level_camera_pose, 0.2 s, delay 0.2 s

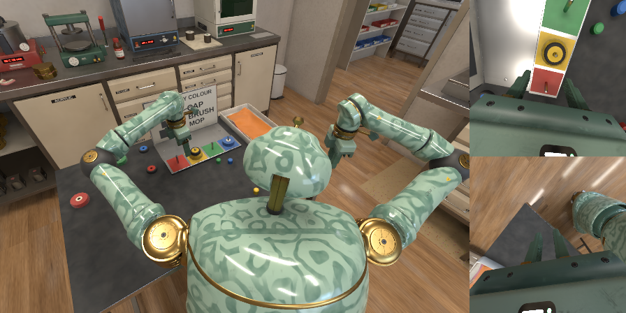R 345 562 578, 0 100 0, 2 0 -100, 22. L -190 617 702, 6 100 5, 55 1 -83, 66. Base. Camera 691, 1 68 73, 100 -2 0
R586640394500600500502500400022 L453654425506600505555501417066 B500500500

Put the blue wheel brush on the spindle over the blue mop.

L433655415514599509555500416066
